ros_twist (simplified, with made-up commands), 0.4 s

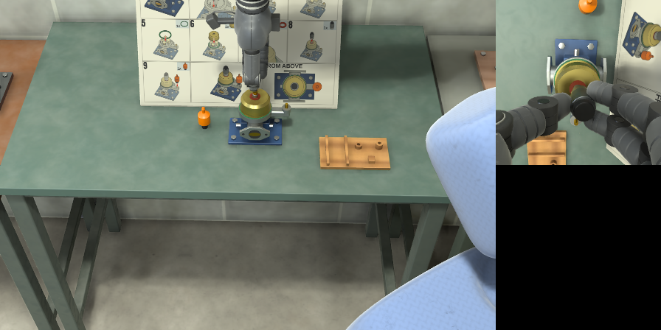R 764 83 165, 4 -2 -100, 94 -34 5, 11, tips 0 -17 176, 15 18 178, -15 16 177. Base. Camera -232 378 1070, 64 -18 -75, -28 -96 -1

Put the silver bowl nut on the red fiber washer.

twist: {linear: {x: -0.003, y: -0.004, z: -0.007}, angular: {x: 0.00, y: 0.00, z: 0.00}}
gripper: {position: 0.000}
thumb: {thumb_x: 0.000, thumb_y: 0.000, thumb_z: 0.000}
index: {index_x: 0.000, index_y: 0.000, index_z: 0.000}
middle: {middle_x: 0.000, middle_y: 0.000, middle_z: 0.000}
cmd_vel: {linear: {x: 0.000, y: 0.000}, angular: {z: 0.000}}
